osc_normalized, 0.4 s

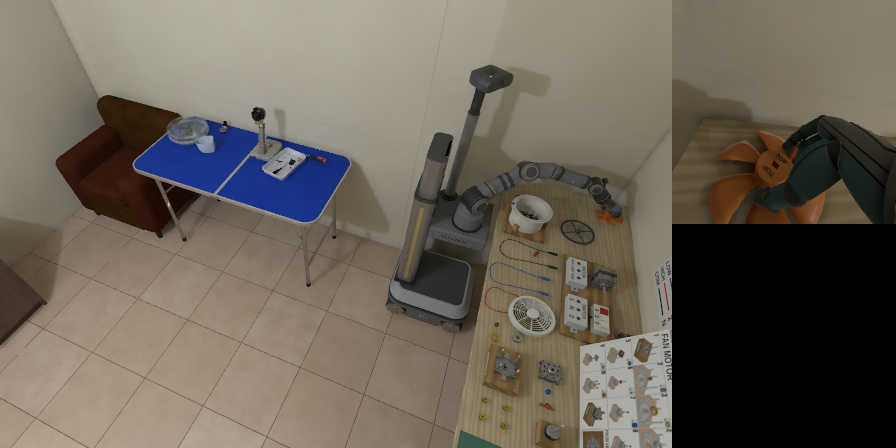R 692 232 31, 24 42 -87, 87 -49 0, 37, tips 13 5 104, 12 74 105, 5 36 62. Base. Camera -75 -1468 1421, -24 61 -75, 93 37 0

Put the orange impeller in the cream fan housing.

[0.002, -0.001, -0.013, 0.000, 0.000, 0.000, 0.18, -0.001, 0.024, 0.000, 0.006, -0.038, 0.000, 0.000, 0.000, 0.000, 0.000, 0.000, 0.000]
